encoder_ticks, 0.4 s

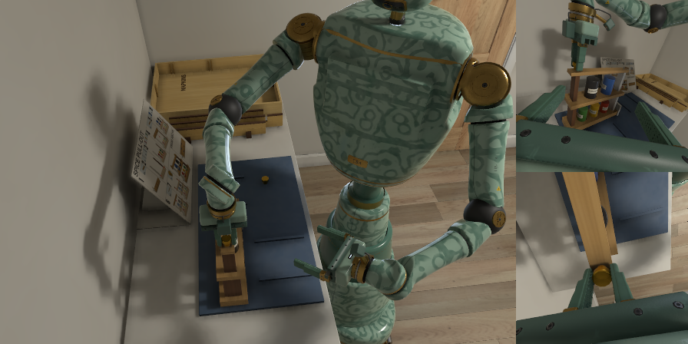R joints 64 23 -63 69 100 -117 39, 538 -181 311, 0 -1 -100, -63 78 0, 26. L joints 32 24 -42 76 -78 71 -110, 454 19 330, 0 -99 -11, -100 0 -1, 110. Torso joints 530. Base. Camera 1071 306 1250, -58 -41 -70, -55 84 -3
2778,2311,1335,2836,3190,714,2492,26,2411,2323,1571,2911,1162,2855,798,110,530,0,0,2048

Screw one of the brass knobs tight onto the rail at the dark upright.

2793,2314,1308,2828,3199,739,3103,0,2411,2323,1571,2909,1163,2856,797,110,530,0,0,2048
